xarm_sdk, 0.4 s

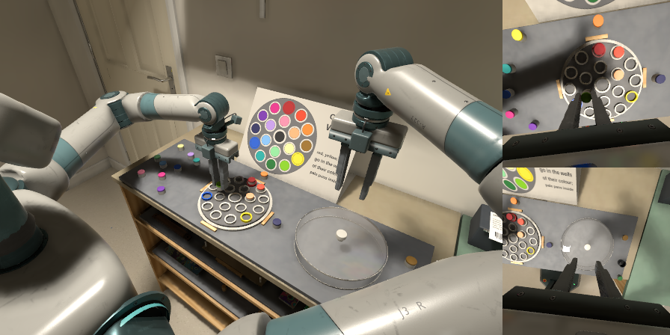R 560 -270 248, 0 0 -100, 0 -100 0, 44. L 543 118 85, 0 1 -100, 0 -100 -1, 25. Base. Camera 54 -364 664, 64 47 -61, 58 -81 -1
right.set_servo_cartesian([559.8, -269.7, 247.7, 179.8, 0.1, 0.0])
right.set_gripper_position(292)
left.set_servo_cartesian([543.0, 118.4, 84.8, -179.7, -0.2, 0.1])
left.set_gripper_position(164)
base.move(0.0, 0.0, 0.0)

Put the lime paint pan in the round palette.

right.set_servo_cartesian([559.9, -270.0, 247.5, 179.7, 0.1, 0.0])
left.set_servo_cartesian([484.9, 39.0, 77.0, -180.0, 0.1, 0.0])
left.set_gripper_position(0)
base.move(-0.1, 0.1, 0.0)
